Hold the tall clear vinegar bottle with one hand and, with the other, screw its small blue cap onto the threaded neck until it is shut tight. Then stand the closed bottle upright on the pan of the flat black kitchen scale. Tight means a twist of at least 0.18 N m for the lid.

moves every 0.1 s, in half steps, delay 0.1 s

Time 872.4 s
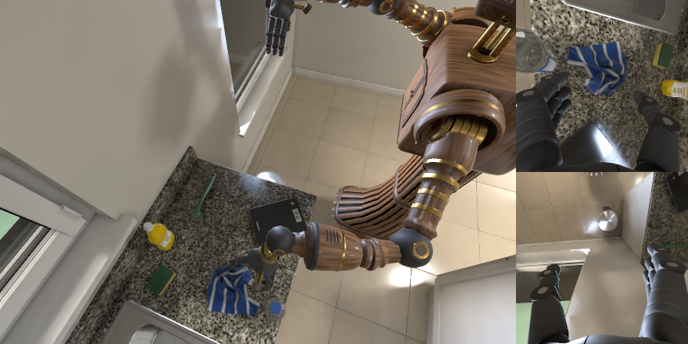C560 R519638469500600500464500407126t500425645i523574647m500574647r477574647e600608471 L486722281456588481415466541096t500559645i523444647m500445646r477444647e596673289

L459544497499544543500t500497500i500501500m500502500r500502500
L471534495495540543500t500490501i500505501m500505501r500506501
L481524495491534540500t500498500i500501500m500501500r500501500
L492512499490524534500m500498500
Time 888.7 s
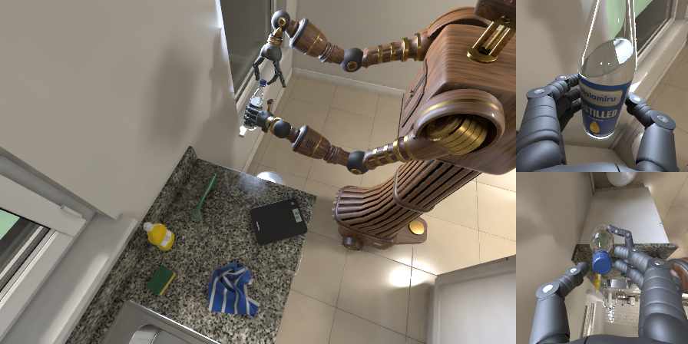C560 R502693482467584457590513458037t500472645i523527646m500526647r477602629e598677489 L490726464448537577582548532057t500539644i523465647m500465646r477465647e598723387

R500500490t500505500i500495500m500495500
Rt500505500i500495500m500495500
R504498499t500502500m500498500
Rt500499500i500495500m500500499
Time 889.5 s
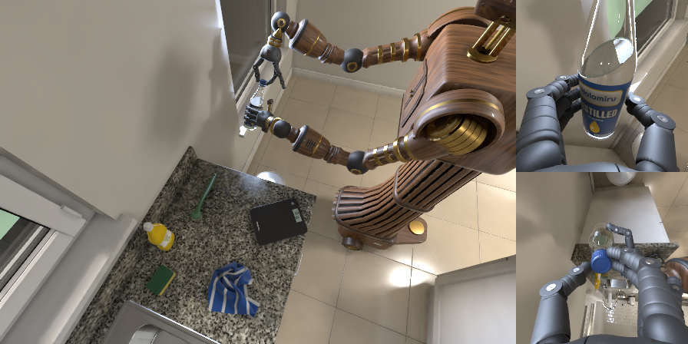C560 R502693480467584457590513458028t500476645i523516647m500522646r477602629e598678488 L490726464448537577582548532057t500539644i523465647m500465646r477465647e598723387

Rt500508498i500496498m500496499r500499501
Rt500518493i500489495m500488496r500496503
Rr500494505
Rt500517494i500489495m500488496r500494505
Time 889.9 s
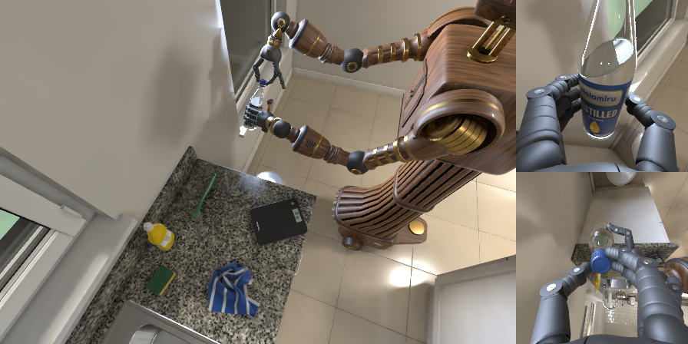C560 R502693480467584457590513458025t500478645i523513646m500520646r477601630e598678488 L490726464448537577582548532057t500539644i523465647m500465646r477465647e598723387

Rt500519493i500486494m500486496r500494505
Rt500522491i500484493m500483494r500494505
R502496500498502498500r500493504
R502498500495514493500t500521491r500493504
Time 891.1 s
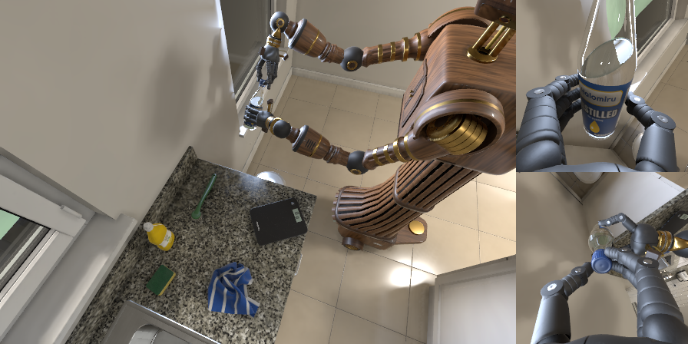C560 R501693481467584456554479419022t500479644i523513646m500520646r477579644e598676489 L490726464448537577582548532057t500539644i523465647m500465646r477465647e598723387

R502498500489530486500
R502498502482546477500
R502498502474568464500
R501500504469580459500t500521491i500483493r500501500
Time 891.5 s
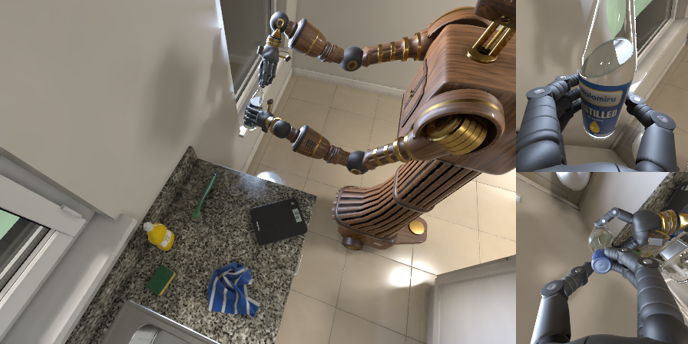C560 R501693481467584456526463411022t500479644i523513646m500520646r477577645e598676489 L490726464448537577582548532057t500539644i523465647m500465646r477465647e598723387

R503500504468584457500t500524489i500481491m500480492
R505500503468584457500t500528486i500478489m500477490
R505500503468584457500t500529485i500477488m500476490
R507500503468584457500
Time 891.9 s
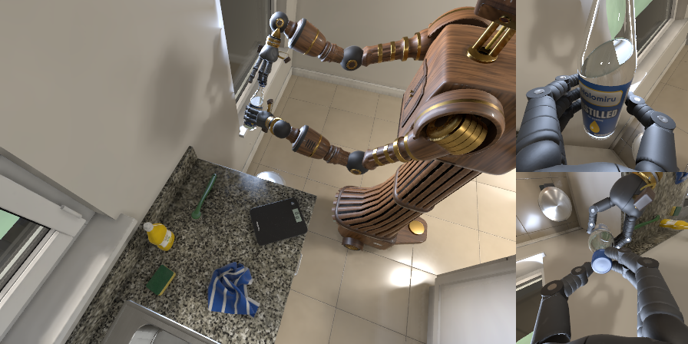C560 R500694482467584456457446428022t500480644i523513646m500520646r477578645e598676489 L490726464448537577582548532057t500539644i523465647m500465646r477465647e598723387

R507500503468584457500
R506500501468584457500
R508500501468584457500
R508500499466584457500
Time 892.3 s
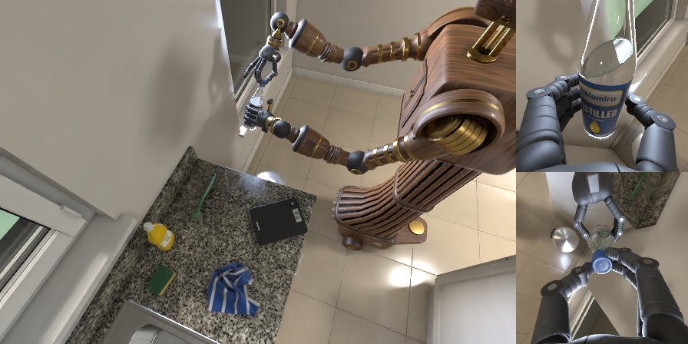C560 R501695483467584457411458485022t500480644i523513646m500520646r477578645e598677490 L490726464448537577582547532057t500539644i523465647m500465646r477465647e598723387

R508498499466584457500
R508498497468582457500
R508498497468582457500
R507498495468584457500
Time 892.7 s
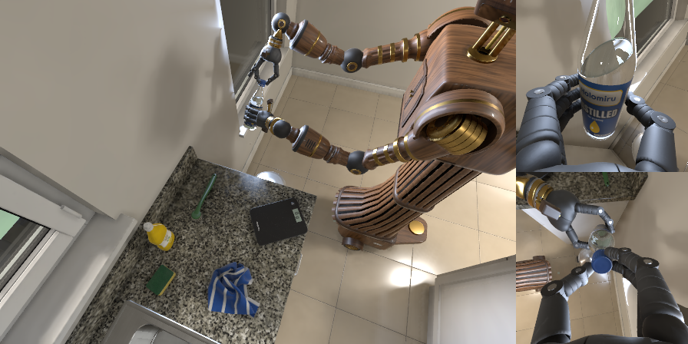C560 R502695483467584456414493550022t500480644i523513646m500520646r477578645e599679489 L490726464448537577582547532057t500539644i523465647m500465646r477465647e598723387

R507496495468584457500
R507496495468582457500
R505496495469576461500
R503494495474566466500
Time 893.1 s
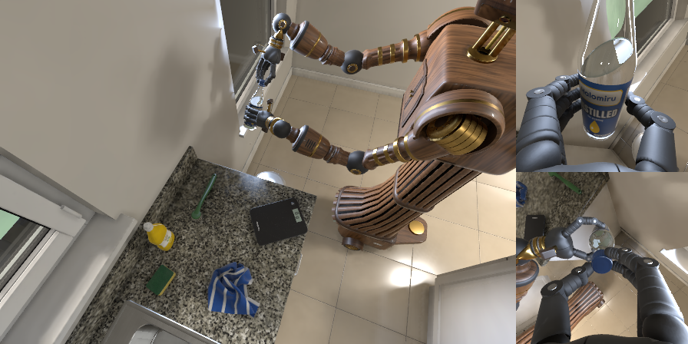C560 R503695482467584457465532588022t500480644i523513646m500520646r477578645e599680488 L490726464448537577582548532057t500539644i523465647m500465646r477465647e598723387

R503494495479552473500
R503496495484540480500t500526488i500478490m500477491r500499500
R504496497487534482500t500527487i500478489m500476490 L502496498
R502496498487532484500t500528486i500478489m500475489
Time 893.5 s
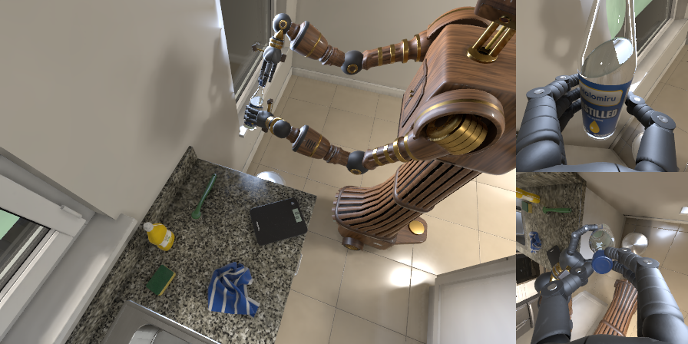C560 R503695481467584457511549587022t500480644i523512646m500520646r477578645e599680488 L490726464448537577582548532057t500539644i523465647m500465646r477465647e598723387

R502496498490524488500
R504496499492516491500
R504498499500500500500 L504494499500500500500
hold
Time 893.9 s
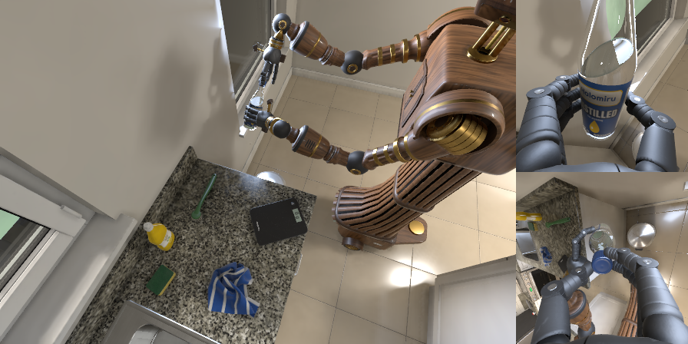C560 R503695481468584456531553579022t500480644i523512645m500520646r477577645e599680488 L490726464448537577582548532057t500539644i523465647m500465646r477465647e598723387

hold
hold
hold
R502496500498502498500
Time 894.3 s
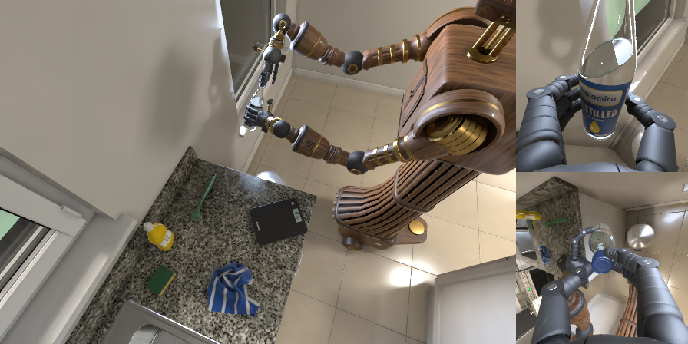C560 R503695481468584457528552581022t500480644i523512645m500520646r477577645e599680488 L490727464449538577582548531057t500539644i523465647m500465646r477465647e598723387

R502496498495514493500
R502498498489528486500
R502498498487534482500 L502496498
R502496498485536482500
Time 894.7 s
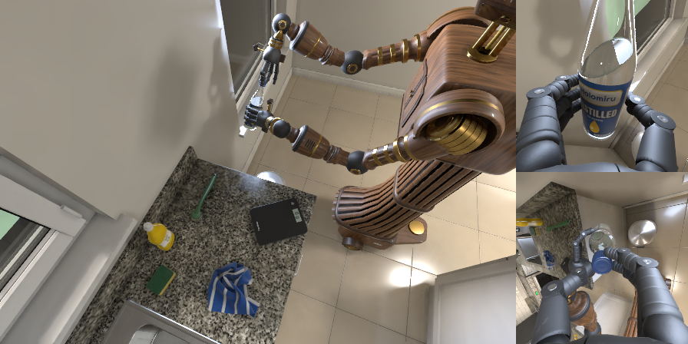C560 R503695481468584457539553575022t500480644i523511645m500520646r477577645e599680488 L490727464449538577582547531057t500539644i523465647m500465646r477465647e598723387

R502496498485536482500
R504496497487532484500
R504496497492520489500i500481490m500473488r500501500 L502494500502496502500
R504498499500498500500 L504494497500498502500
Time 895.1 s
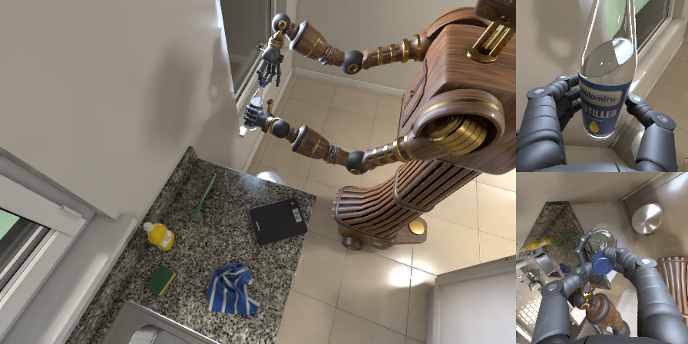C560 R503695480468584457562554557023t500480644i523509645m500521646r477577645e599680488 L490727464450538577583547530057t500539644i523465647m500465647r477464647e597723387

R502498500503494504500
L502494500
hold
hold
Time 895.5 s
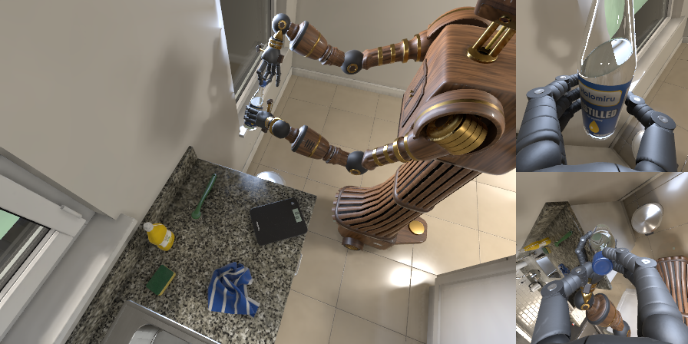C560 R503695480468584457561553559023t500480644i523509645m500521646r477578645e599679487 L490727463450539577583548530057t500539644i523465647m500464647r477464647e597723387

Rt500526488i500484492m500475489
Rt500512496i500493497m500488496
Rt500499500i500501500m500500501
Rt500498500i500502500m500501500
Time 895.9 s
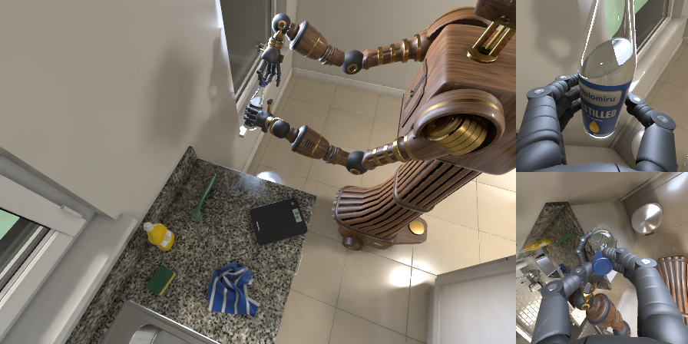C560 R503695480468584457561553559023t500480644i523510645m500521646r477578645e599679487 L490727464450539577583547530057t500539644i523465647m500464647r477464647e597723387

R504498499t500497500i500503500m500502500
Rt500497500i500504500m500503500
Rt500492500i500515501m500507500r500509495
Rt500492500i500519501m500507500r500514492
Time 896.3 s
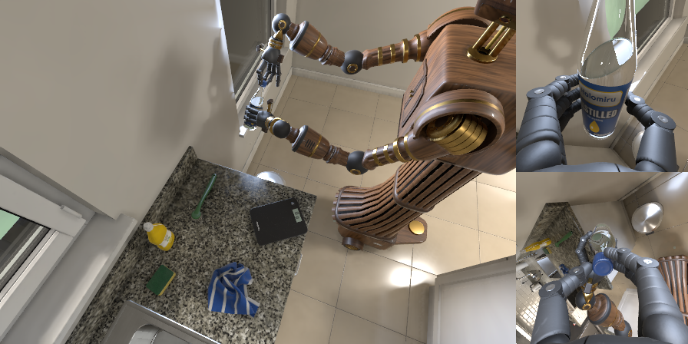C560 R503695480468584457562553558030t500476644i523512645m500524646r477578645e599679488 L490727464449538577582548531057t500539644i523465647m500465646r477464647e598723387

Rt500495501i500514501m500503500r500516491
Ri500506500m500499500r500515490 L502496498500500498500
Rr500511491
Rt500501500r500506495
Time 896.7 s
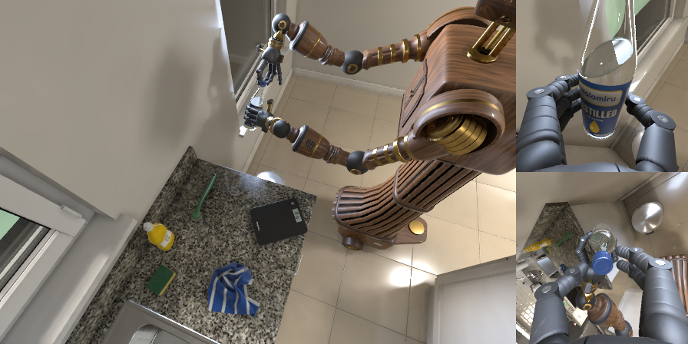C560 R503695480468584457562553558041t500470645i523528646m500529646r477595636e599680488 L490727464449538577582547531057t500539644i523465647m500465646r477464647e597723387

L504494499
hold
Rr500504497
Rt500498500i500502500m500502500
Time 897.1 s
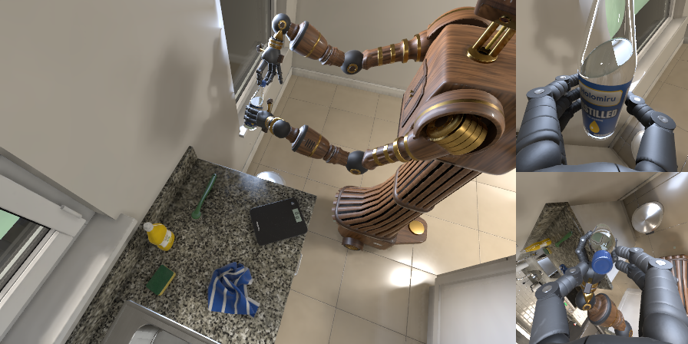C560 R503695480468584457562553557040t500470645i523528646m500528646r477600631e599680488 L490727464449539577583547531057t500539644i523465647m500465646r477464647e597723387

R507486505t500490500i500510500m500510500
R513470514
R520460535500502502500
R526458558500506502500 L504494497
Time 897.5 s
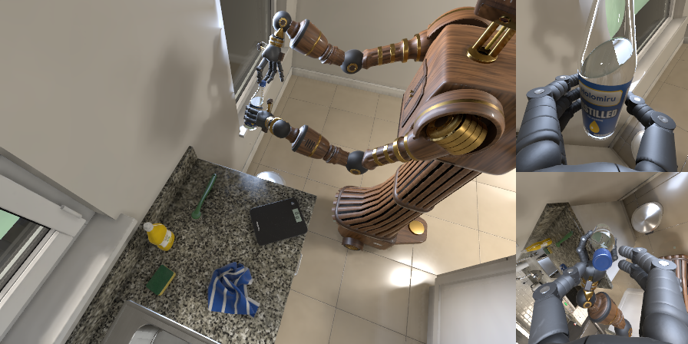C560 R504692482468584457562553557052t500464645i523535646m500534646r477602629e599679489 L490727464449539577583547531057t500539644i523465647m500465646r477464647e597723387

R526468583500508502500 L504496485504500501500
R525484597503510504500 L505500469507496503500
R524494593503512504500 L507504446511492502500
R523496577503512504500 L510504427515488504500
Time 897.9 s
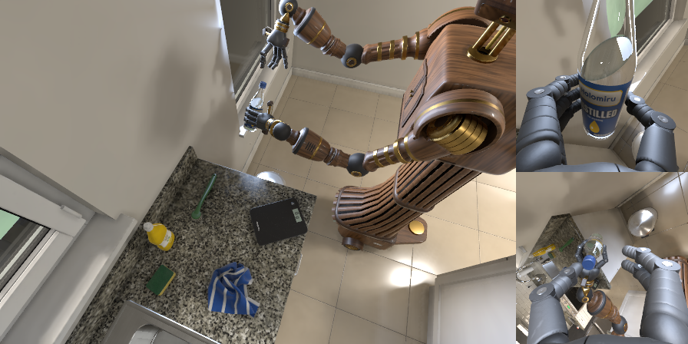C560 R508686499463584460564554554059t500461645i523538646m500537646r477603629e601679499 L490727460448536577582547533057t500539644i523465647m500465646r477464647e599725384

R520496559505508503500 L515504406519486505500
R518496544503506504500 L518506391521484507500
R512494524 L521506385521482505500
L521504387521482503500
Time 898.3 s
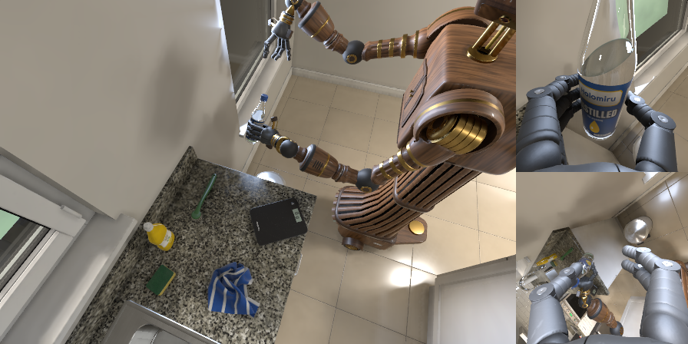C560 R512685514458584464566555551059t500461645i523538646m500537646r477603629e605681507 L492729441439524575576544547057t500539644i523465647m500465646r477464647e607731367

L521502387521482503500
L519502387521482503500
R502498500 L519502387522480500500
L521502387522478498500
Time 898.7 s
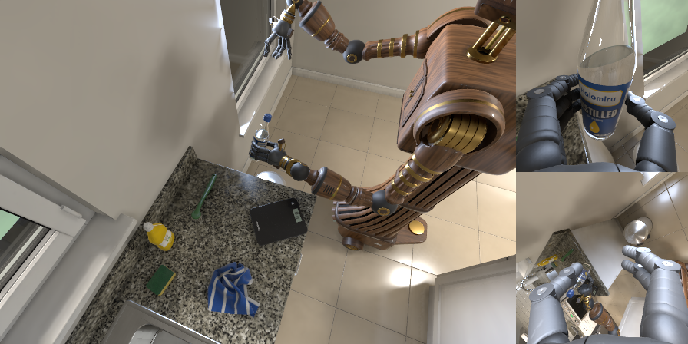C560 R513685515458583464567555550059t500461645i523538646m500537646r477603629e605681508 L496730415429512569568537564057t500539644i523465647m500465646r477464647e617731343

L522502391520478497500
L521498395518476497500
L518498406515476495500
L517498418513478494500
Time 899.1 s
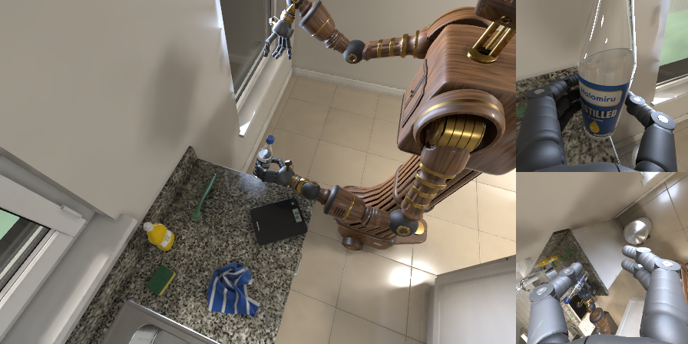C560 R513685515458583464567555550059t500461645i523538646m500537646r477603629e605681508 L500731391418504557557524579057t500539644i523465647m500465646r477464647e626725321

L514496425511480496500
L514496427511480496500
L514496427511478494500
L514496425509476492500
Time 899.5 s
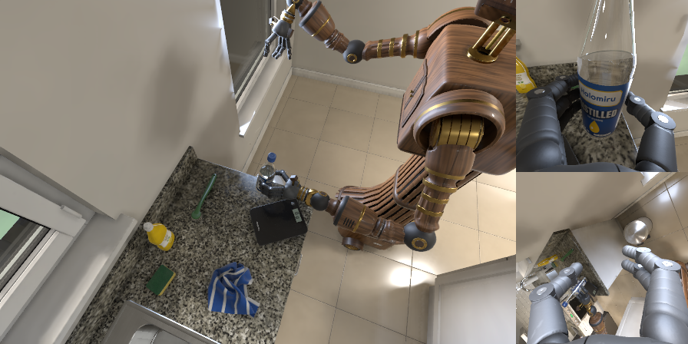C560 R513685515458583464567555550059t500461645i523538646m500537646r477603629e605681508 L503731373411503545544513589057t500539644i523465647m500464646r477464647e631716307

L514496416509474490500
L516496404508468488500
L516500402506464487500
L515508408504464487500
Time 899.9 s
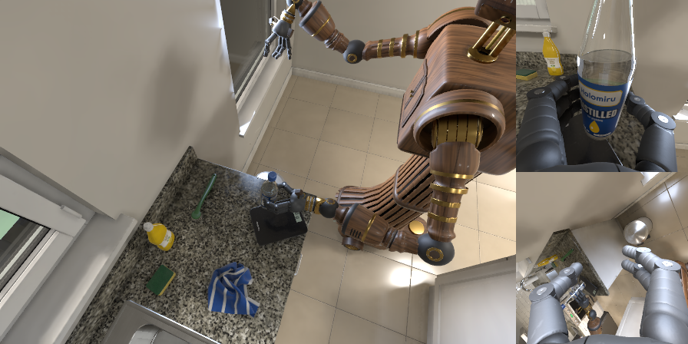C560 R513685515458583464567555550059t500461645i523538646m500537646r477603629e605681508 L506731353404508526526503596057t500539644i523465647m500464646r477464647e631702293

L513520433502472489500
L508532466499486496500
L504532487498494500500
L502524498
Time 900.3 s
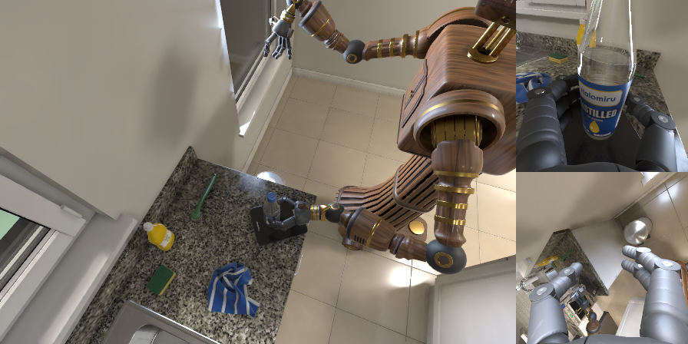C560 R513685515458584464567555550059t500461645i523538646m500537646r477603629e605681508 L509736338401515507507500600057t500539644i523465647m500464646r477464647e632695289

L502512502500500500500
hold
hold
L502496502
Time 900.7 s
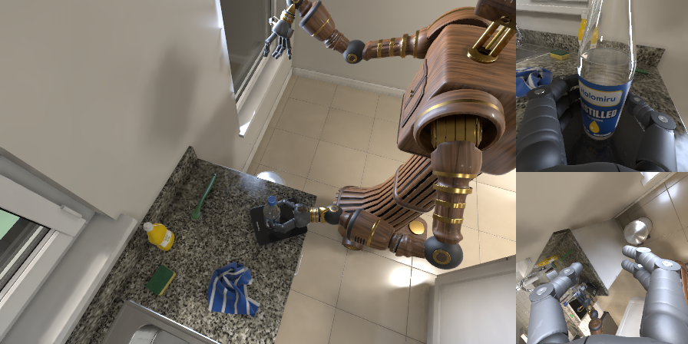C560 R513685515458584464567555550059t500461645i523538646m500537646r477603629e605681508 L509740338401515506506500600057t500539644i523465647m500464646r477464647e634700292

hold
hold
R503500504
hold
